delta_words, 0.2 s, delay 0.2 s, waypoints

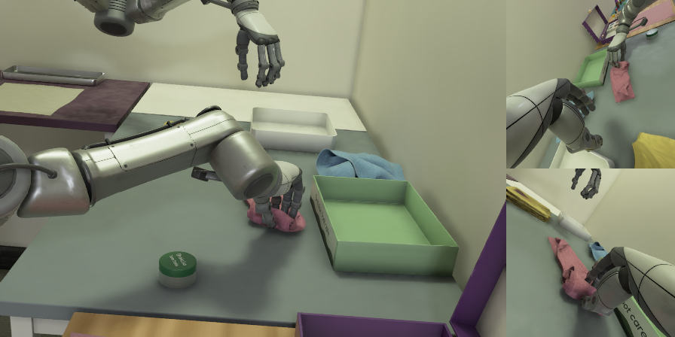R 78 443 927, 17 93 34, 42 -38 83, 19, tips 15 31 134, 25 67 136, 7 65 136, -12 65 132. L 22 275 1277, 0 100 0, -65 0 76, 48, tips 13 -18 134, 25 -82 136, 7 -83 135, -11 -83 131. Base. Camera 467, 3 36 93, 100 -8 0

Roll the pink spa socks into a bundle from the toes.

R right 1 down 3 away 4 tipaway 0 close 19t501508500i500490499m500490499r500491500 L right 0 tipaway 0 close 1t500500500i500499500m500499500r500500500 B501501500
